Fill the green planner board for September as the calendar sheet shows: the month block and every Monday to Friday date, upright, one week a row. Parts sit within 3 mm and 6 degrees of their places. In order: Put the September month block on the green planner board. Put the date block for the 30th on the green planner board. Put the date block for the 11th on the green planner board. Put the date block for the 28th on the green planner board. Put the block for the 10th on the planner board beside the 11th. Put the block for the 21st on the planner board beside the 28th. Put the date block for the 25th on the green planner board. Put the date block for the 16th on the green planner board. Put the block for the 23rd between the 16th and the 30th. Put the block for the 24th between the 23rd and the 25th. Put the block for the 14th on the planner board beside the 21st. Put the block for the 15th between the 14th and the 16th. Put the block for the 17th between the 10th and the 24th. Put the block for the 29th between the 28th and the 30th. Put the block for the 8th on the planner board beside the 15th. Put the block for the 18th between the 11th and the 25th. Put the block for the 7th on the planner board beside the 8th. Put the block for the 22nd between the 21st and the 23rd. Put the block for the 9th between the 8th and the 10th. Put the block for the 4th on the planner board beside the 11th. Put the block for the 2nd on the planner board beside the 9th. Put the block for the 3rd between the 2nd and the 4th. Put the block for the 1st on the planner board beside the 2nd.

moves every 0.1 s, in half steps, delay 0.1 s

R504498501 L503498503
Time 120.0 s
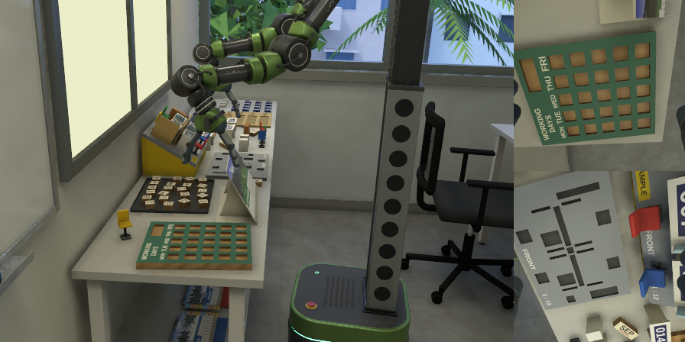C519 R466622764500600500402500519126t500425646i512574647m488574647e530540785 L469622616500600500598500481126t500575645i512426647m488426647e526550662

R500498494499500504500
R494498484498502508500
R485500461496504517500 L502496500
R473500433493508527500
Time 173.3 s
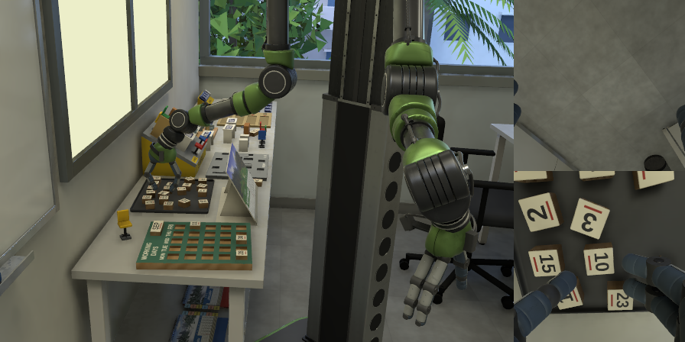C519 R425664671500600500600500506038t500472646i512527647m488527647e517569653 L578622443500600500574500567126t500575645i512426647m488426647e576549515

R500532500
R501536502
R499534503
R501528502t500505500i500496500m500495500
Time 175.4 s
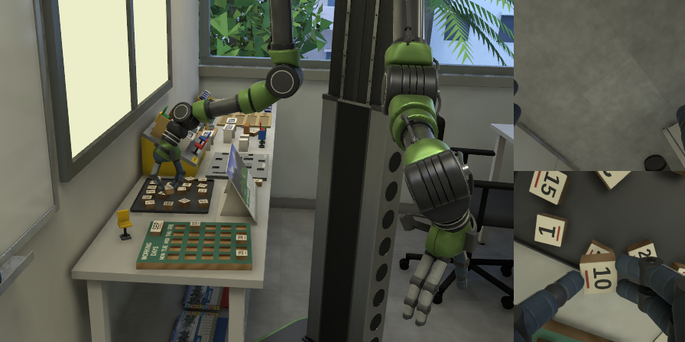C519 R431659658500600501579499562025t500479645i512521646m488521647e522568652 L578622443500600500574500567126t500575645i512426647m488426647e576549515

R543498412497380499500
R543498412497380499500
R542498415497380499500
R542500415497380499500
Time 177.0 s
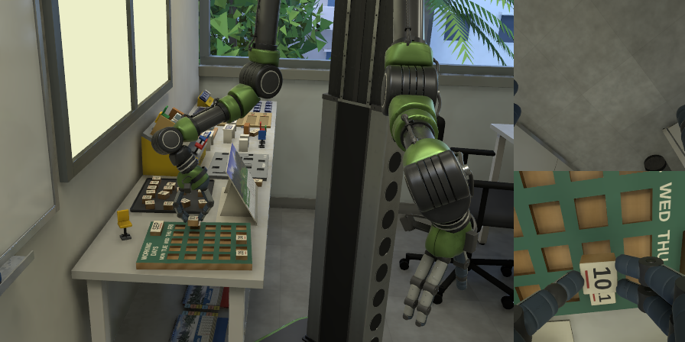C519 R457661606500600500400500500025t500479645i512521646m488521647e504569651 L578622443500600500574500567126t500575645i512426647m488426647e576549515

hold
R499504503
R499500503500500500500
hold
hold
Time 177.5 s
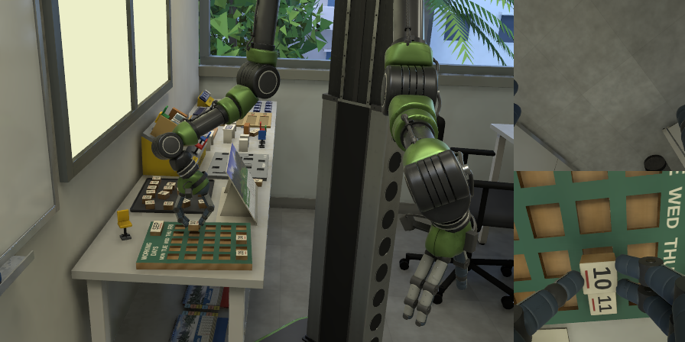C519 R458665605500600500400500497025t500479645i512521646m488521647e502569650 L578622443500600500574500567126t500575645i512426647m488426647e576549516

R502504504500498500500
R502510504
R502516504
R501520502500498500500
R501518502
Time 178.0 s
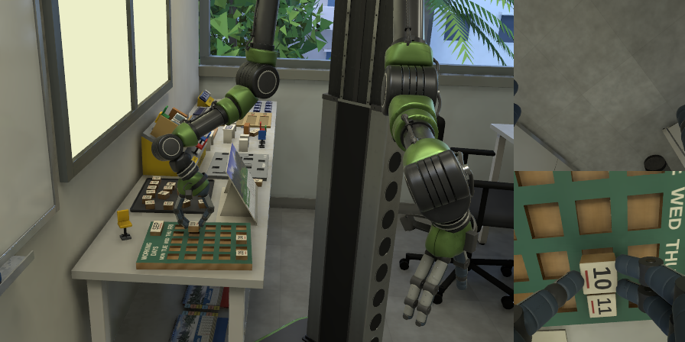C519 R458666605500600500400500496025t500479645i512521646m488521647e501569649 L578622443500600500574500567126t500575645i512426647m488426647e576549515

R501516502
R501514502
R501514502
hold
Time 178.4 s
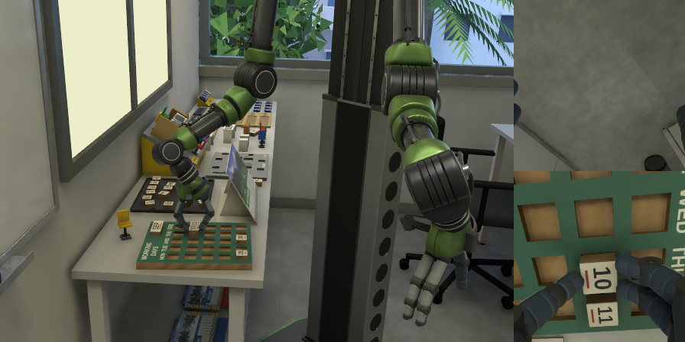C519 R458669605500600500400500495025t500479645i512521646m488521647e499569648 L578622443500600500574500567126t500575645i512426647m488426647e576549515

hold
hold
hold
Rt500505499i500496499m500495499
Rt500499500i500499500m500499500
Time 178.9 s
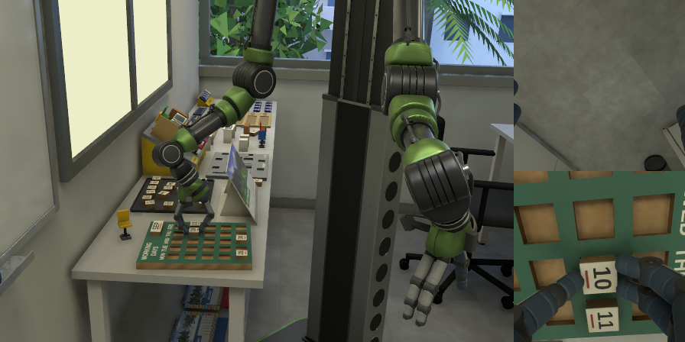C519 R458671605500600500400500495025t500479645i512521646m488521647e499568647 L578622443500600500574500567126t500575645i512426647m488426647e576549516

Rt500499500i500502500m500502500
Rt500498500i500503500m500503500
Rt500498500i500503500m500503500
hold
Rm500502500
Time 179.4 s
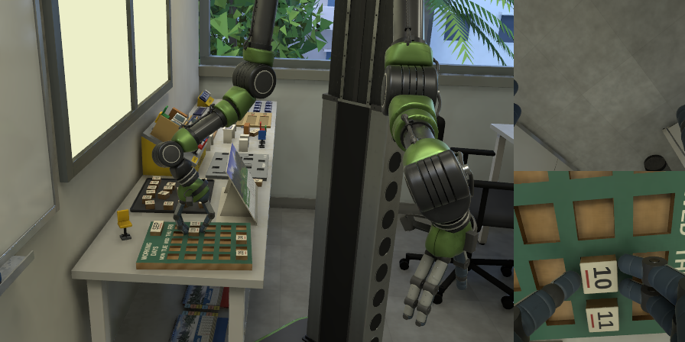C519 R458671605500600500400500495032t500475645i512524647m488524647e499568647 L578622443500600500574500567126t500575645i512426647m488426647e576549515

Rt500499500
R499492503
R499480503
R500464506t500498500i500502500m500502500
R498448512498502501500
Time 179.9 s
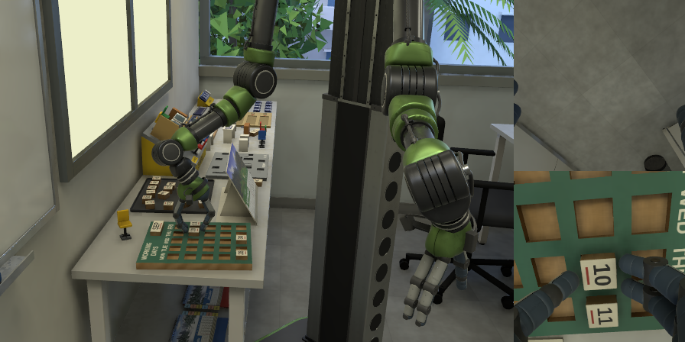C519 R458669605500600500400500495034t500474646i512525647m488525647e499569648 L578622443500600500574500567126t500575645i512426647m488426647e576549515

R495448528500510500500t500498500i500502500
R488464555500520500500
R480482587500530500500
R471496616500540500500
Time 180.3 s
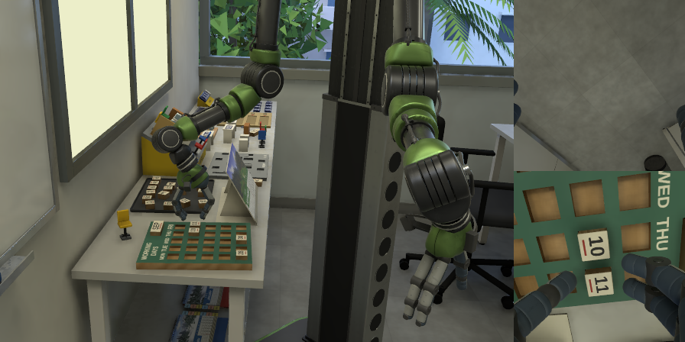C519 R457661611500600500400500502038t500472646i512527647m488527647e505569652 L578622443500600500574500567126t500575645i512426647m488426647e576549515

R466502636500548500500
R464504646500552500500
R465506649501552502500
R466504651503552501500
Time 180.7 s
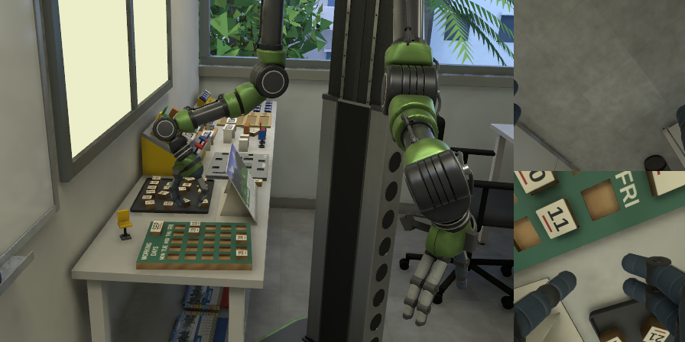C519 R451661633501600499405501530038t500472646i512527647m488527647e510569655 L578622443500600500574500567126t500575645i512426647m488426647e576549515

R466506647503550501500
R469506637503548501500
R474510613502540499500
R482514581502528499500
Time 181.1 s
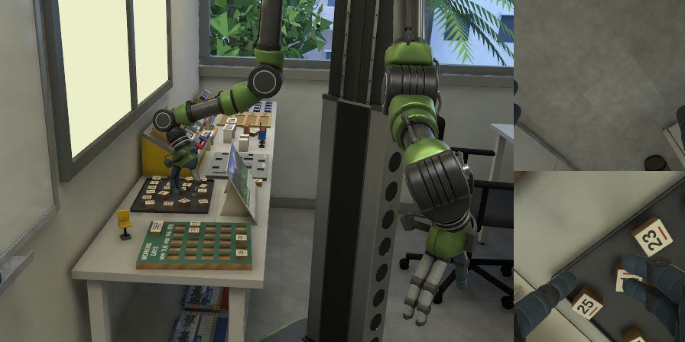C519 R445662657500600499417500556038t500472646i512527647m488527647e508569655 L578622443500600500574500567126t500575645i512426647m488426647e576549515

R489514550502516499500
hold
hold
R499500503
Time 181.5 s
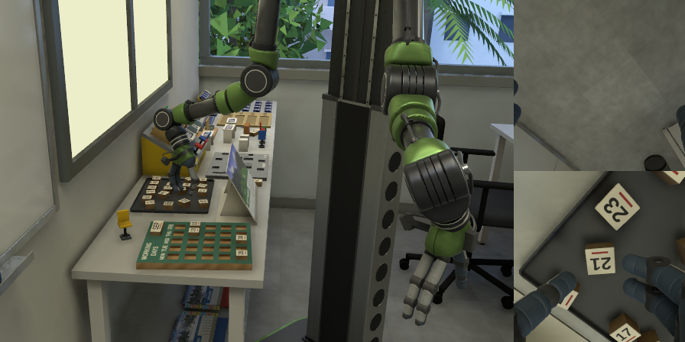C519 R443664665500600499423501564038t500472646i512527647m488527647e503569656 L578622443500600500574500567126t500575645i512426647m488426647e576549515

hold
hold
R501510502
R501522502
R501532502
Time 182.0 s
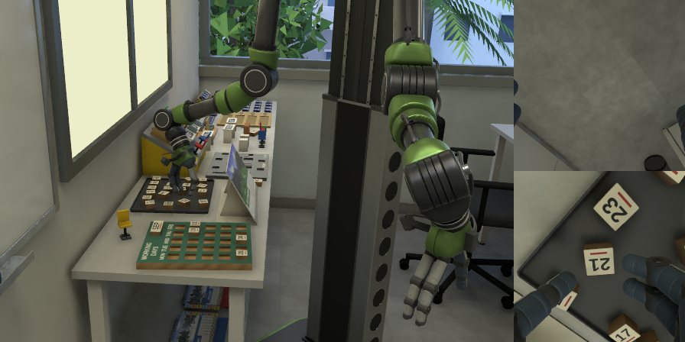C519 R443665665500600500423500564038t500472646i512527647m488527647e503569657 L578622443500600500574500567126t500575645i512426647m488426647e576549515

R499536503
R499534503
R499526503t500504500i500496500m500495500
R501518502t500505500i500495500m500494500
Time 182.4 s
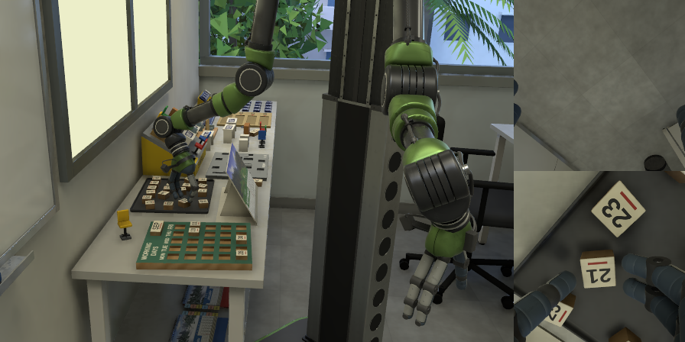C519 R443671665501600500423501564038t500472646i512527647m488527647e499569658 L578622443500600500574500567126t500575645i512426647m488426647e576549515

R501510502t500505500i500495500m500494500
Rt500505500i500495500m500494500
Rt500505500i500495500m500494500
Rt500501500i500499500m500498499
Rt500505498i500497499m500495498
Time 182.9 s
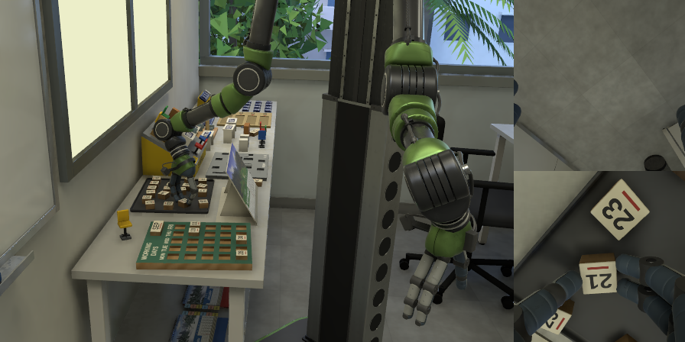C519 R443673665500600500423500564027t500477646i512521647m488521648e498569658 L578622443500600500574500567126t500575645i512426647m488426647e576549515

R501488502t500509497i500494498m500492497
R500472500t500512496i500491497m500490497
R501446497
R503430492501496502500m500490497
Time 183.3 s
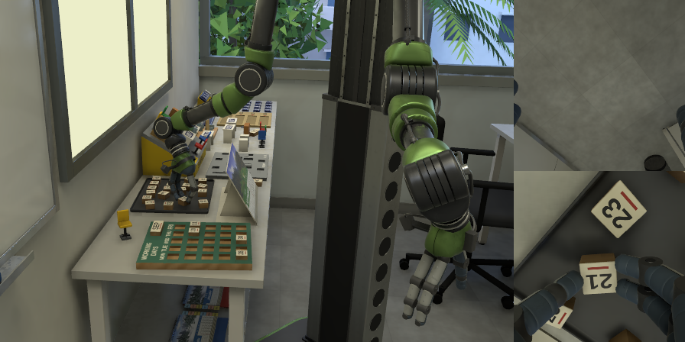C519 R443670665500600500423500564025t500478645i512521647m488520647e499569658 L578622443500600500574500567126t500575645i512426647m488426647e576549515

R506434474501484502500
R509452449501466502500
R514474414500444504500
R521490385500424504500
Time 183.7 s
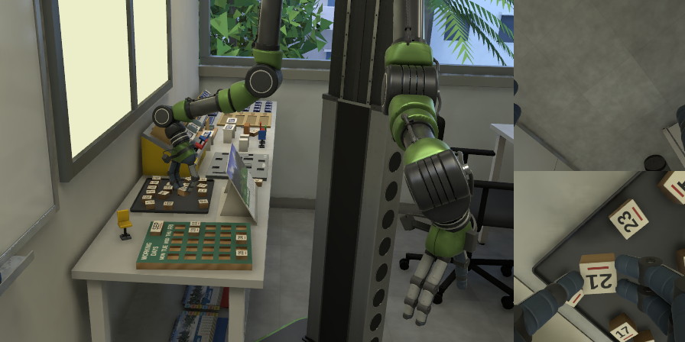C519 R444660659499600501416499554025t500478645i512521647m488520647e506569655 L578622443500600500574500567126t500575645i512426647m488426647e576549515

R530496364499410507500
R538498354498402505500
R544498351498398505500
R550498351498398505500
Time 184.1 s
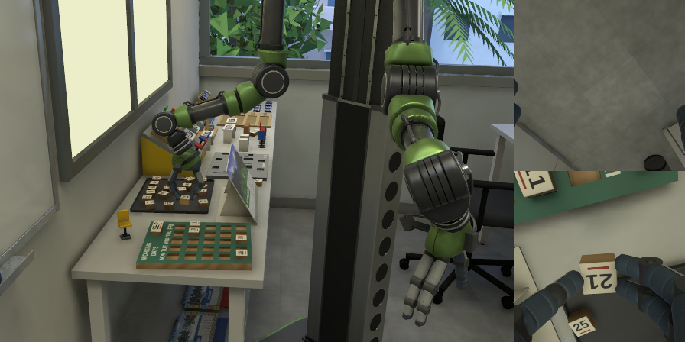C519 R448659636495600500400496504025t500478645i512521647m488520647e511569655 L578622443500600500574500567126t500575645i512426647m488426647e576549515

R555498353497396503500
R559498356499396503500
R564498358498396501500
R571498359498398501500
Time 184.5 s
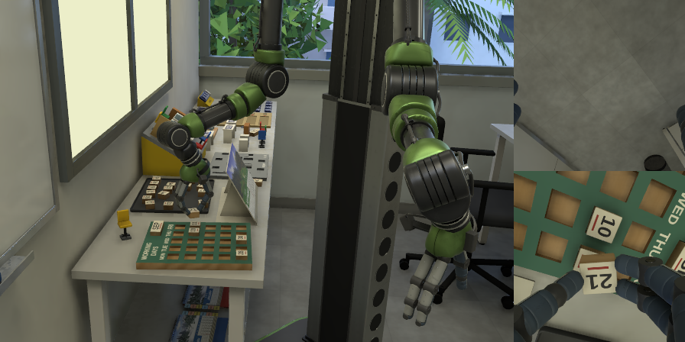C519 R458659611494600497416493446025t500478645i512521647m488520647e509569655 L578622443500600500574500567126t500575645i512426647m488426647e576549515

R576498362500398500500
R580498366502400499500
R582498374506404498500
R580500386509412496500
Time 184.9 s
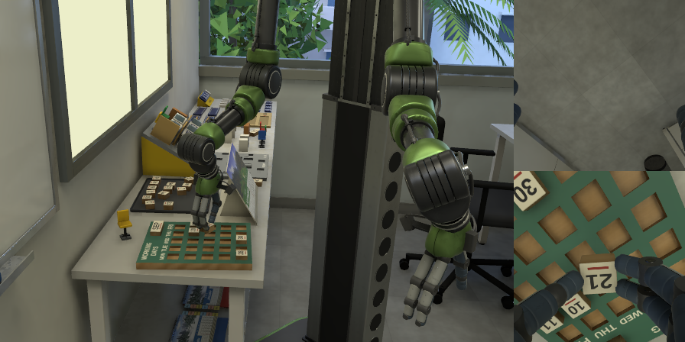C519 R471659587496600495462494408025t500478645i512521647m488520647e504569646 L578622443500600500574500567126t500575645i512426647m488426647e576549515

R565512412509430496500
R546524439507452495500
R526532469503472497500
R512530488
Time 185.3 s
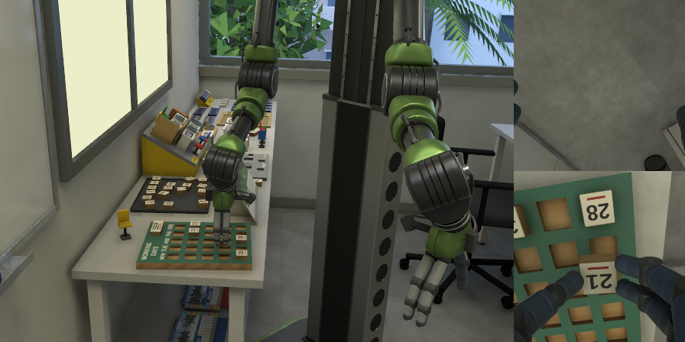C519 R481661572500600500500500400025t500478645i512521647m488520647e502566630 L578622443500600500574500567126t500575645i512426647m488426647e576550516

R504520498
hold
hold
hold
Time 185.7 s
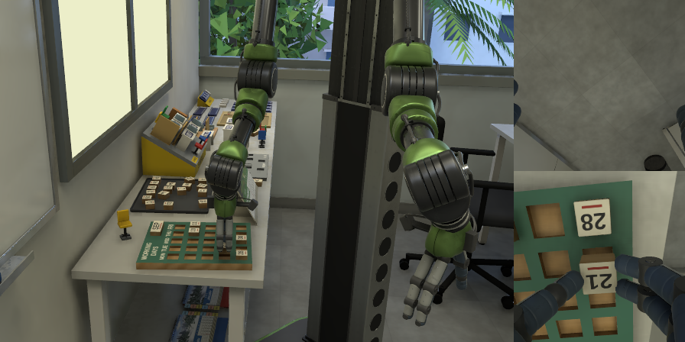C519 R482665571500600500504500400025t500478645i512521647m488520647e501564625 L578622443500600500574500567126t500575645i512426647m488426647e576550516

R499504503500500500500
R500510504500498500500
R500516504
R502518504
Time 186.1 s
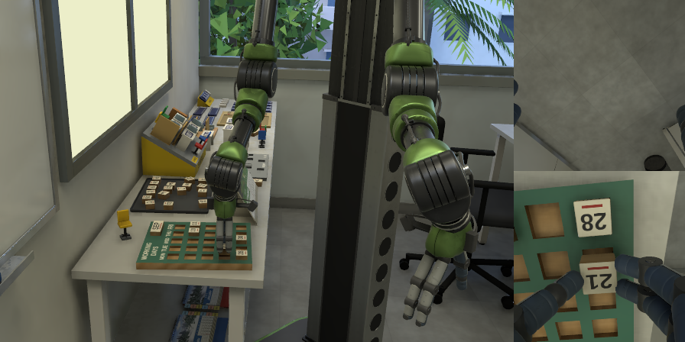C519 R482666571500600500504500400025t500478645i512521647m488520647e501564625 L578622443500600500574500567126t500575645i512426647m488426647e576550516

R501518502
R501516502
R499514503
R499512503
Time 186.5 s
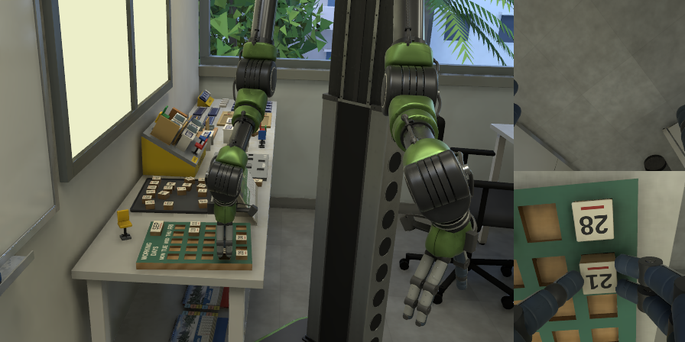C519 R482669571500600500504500400025t500478645i512521647m488520647e500563622 L578622443500600500574500567126t500575645i512426647m488426647e576550516

hold
R502504504
hold
hold
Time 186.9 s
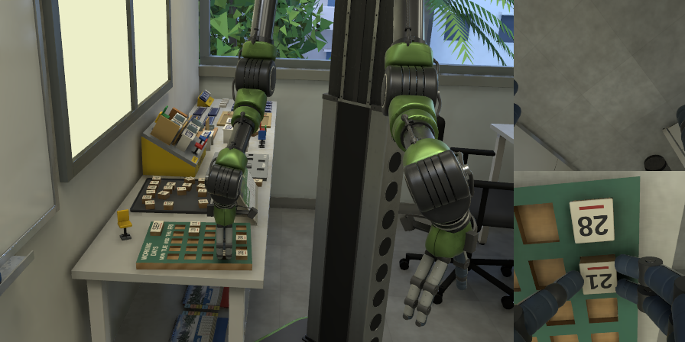C519 R482671571500600500504500400025t500478645i512521647m488520647e500562620 L578622443500600500574500567126t500575645i512426647m488426647e576550516

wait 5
Rt500505499i500496499m500495499
Rt500499500i500499500m500499500
Rt500498500i500502500m500502500
Rt500498500i500503500m500503500
Rt500497500i500503500m500503500
Rt500498500
Rm500502500
hold
R499494503m500501499
R499484503
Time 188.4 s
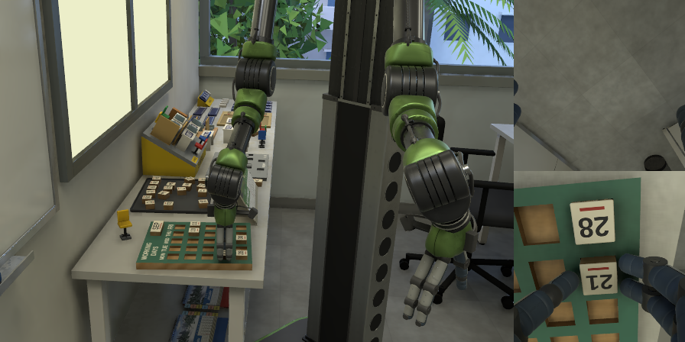C519 R482671571500600500504500400034t500474646i512524647m488525647e500562620 L578622443500600500574500567126t500575645i512426647m488426647e576550516

R500470504
R499452507
R487446516500498500500t500498500i500503500m500502500
R471456534
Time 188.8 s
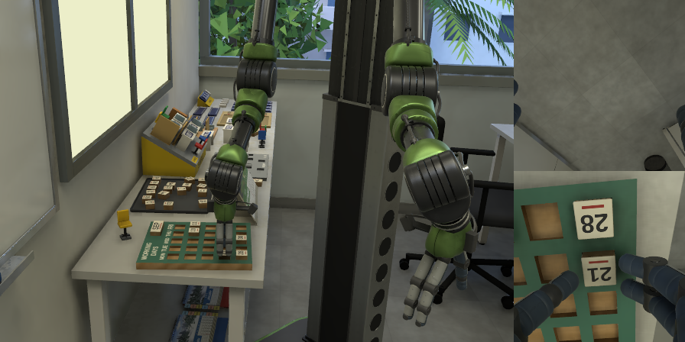C519 R482667571500600500504500400034t500474646i512525647m488525646e501564625 L578622443500600500574500567126t500575645i512426647m488426647e576550516

R449472560501496497500i500502500
R428488587500494496500
R416498609502492495500
R414502625502492495500
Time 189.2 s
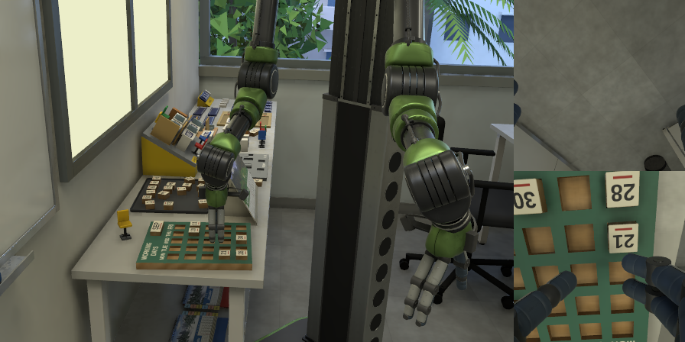C519 R474661580502600500507500400038t500472646i512527647m488527646e502567635 L578622443500600500574500567126t500575645i512426647m488426647e576550516

R420502635502490495500
R430502644500490496500
R444502650500490496500
R454504654503490497500
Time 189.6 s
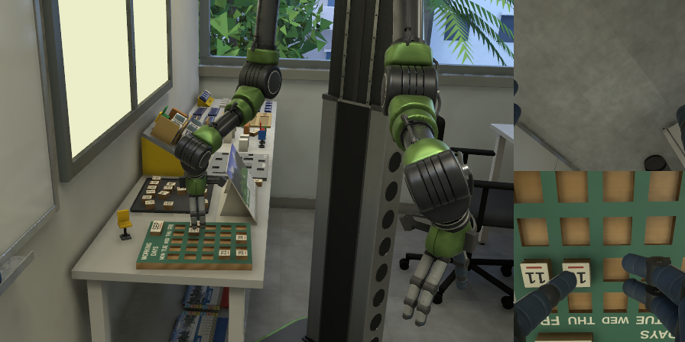C519 R460661602506600501512500401038t500472646i512527647m488527646e504569648 L578622443500600500574500567126t500575645i512426647m488426647e576549516

R466504657503490497500
R480504658503490497500
R494504661502490495500
R505504661502490495500
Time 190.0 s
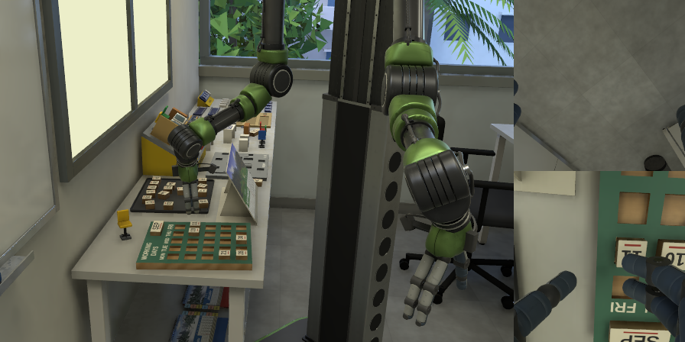C519 R454662628509600502517500402038t500472646i512527647m488527646e513569658 L578622443500600500574500567126t500575645i512426647m488426647e576549515

R515504654502492495500
R524504644503492497500
R526508619
R520514585502494499500
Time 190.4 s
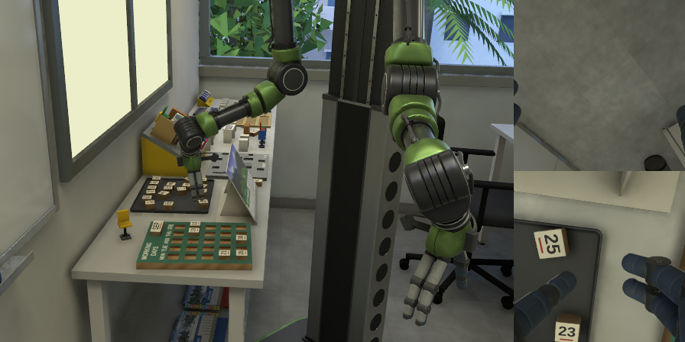C519 R456662654513599502522499402038t500472646i512527647m488527646e525568660 L578622443500600500574500567126t500575645i512426647m488426647e576549515

R513516551
hold
hold
hold
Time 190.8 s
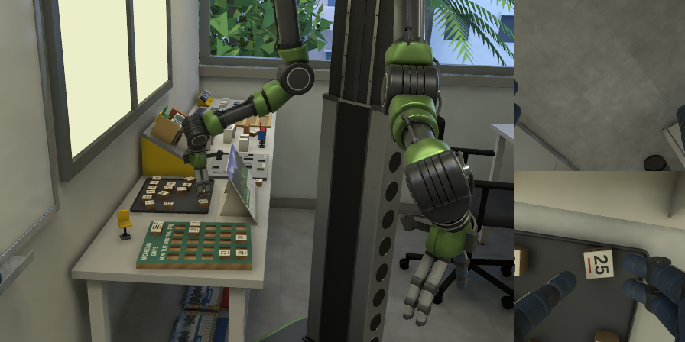C519 R458664665513599503525500403038t500472646i512527647m488527646e530567658 L578622443500600500574500567126t500575645i512426647m488426647e576549515

hold
R501510502
R503522501
R501532502
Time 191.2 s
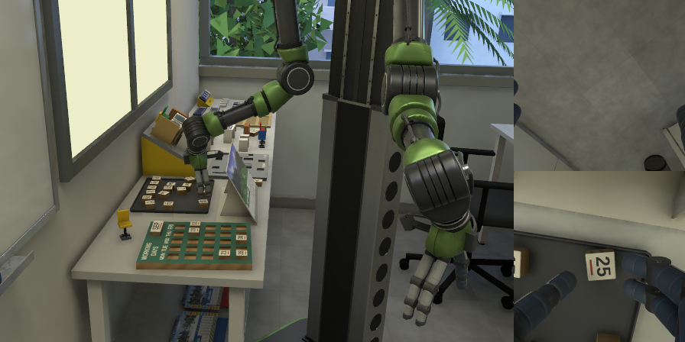C519 R459665665513599503525500403038t500472646i512527647m488527646e530567658 L578622443500600500574500567126t500575645i512426647m488426647e576549515

R501536502
R501534502
R501528502t500504500i500495500m500496500
R499518503t500505500i500494500m500495500
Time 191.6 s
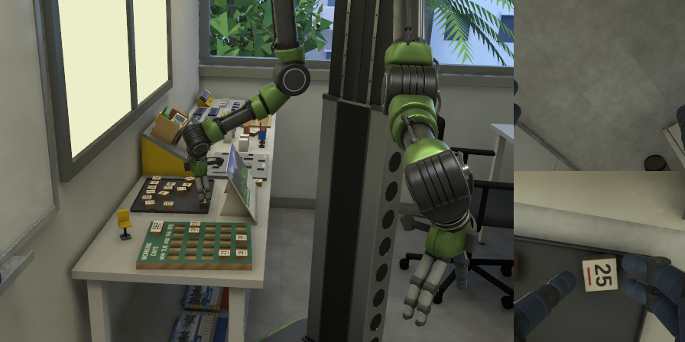C519 R459671665513599503525500403038t500472646i512527647m488527646e527568658 L578622443500600500574500567126t500575645i512426647m488426647e576549515

R501512502t500505500
Rt500505500i500494500m500495500
Rt500505500i500494500m500495500
Rt500501500i500499500m500499500
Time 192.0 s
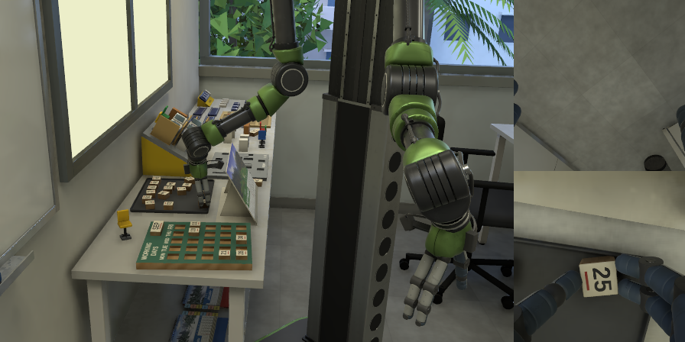C519 R459673665513599503525500403027t500477646i512521647m488521647e525568657 L578622443500600500574500567126t500575645i512426647m488426647e576549515

R501498502t500505498i500496498m500497499
R501486502t500509496i500493497m500494498
R499468503t500512496i500491497m500492498
R497444499500502500500m500492497
R496428491500508500500i500491497
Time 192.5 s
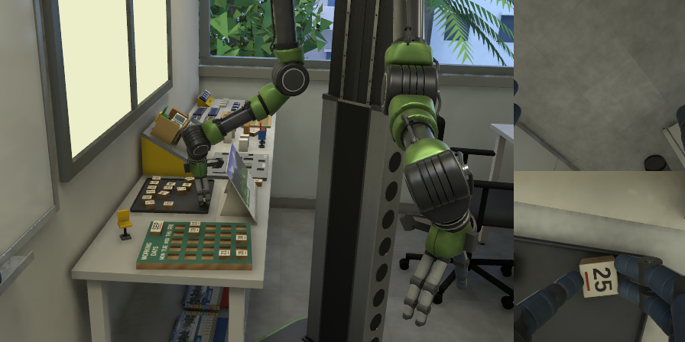C519 R459671665513599503525500403026t500479645i512521647m488521647e526568658 L578622443500600500574500567126t500575645i512426647m488426647e576549515

R485436469501522502500
R474456444502542504500
R459476407500568504500
R451490379500590506500
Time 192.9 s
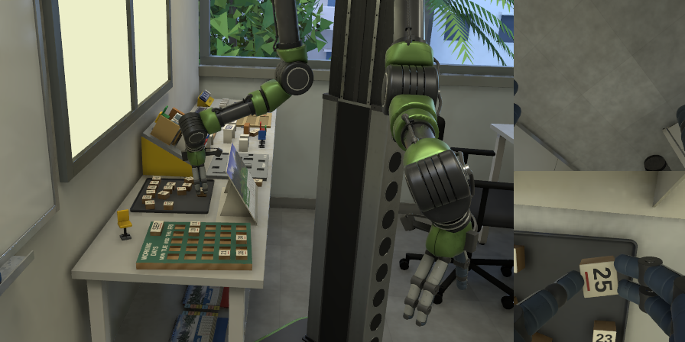C519 R457660660512599502513501401025t500479645i512521647m488521646e527567659 L579622443500600500574500567126t500575645i512426647m488426647e576549515

R458496364497608508500
R474496361493616509500
R499496368489620509500
R519496381485618506500
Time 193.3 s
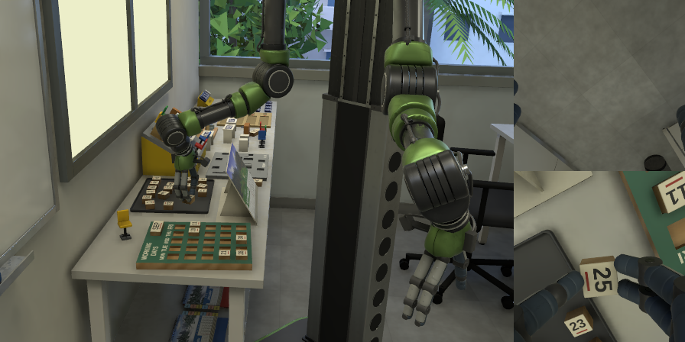C519 R449659638506600496457499410025t500479645i512521647m488521646e512569656 L578622443500600500574500567126t500575645i512426647m488426647e576549515

R549496406487608499500
R575496430489598494500
R608498459493586488500
R630502480494576485500
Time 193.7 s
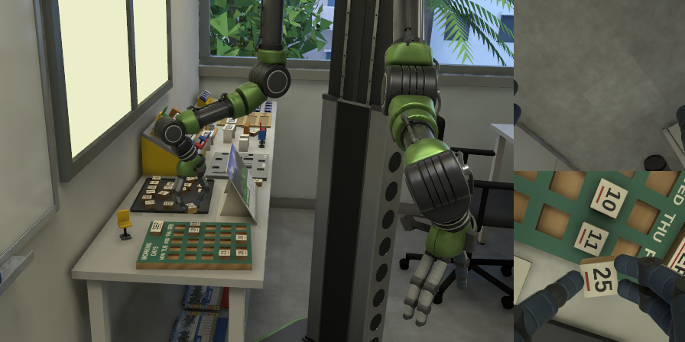C519 R455659620498599489411493454025t500479645i512521647m488521646e511569656 L578622443500600500574500567126t500575645i512426647m488426647e576549516

R627510497496560486500
R606522505496544491500
R570532505496526495500
R537536506
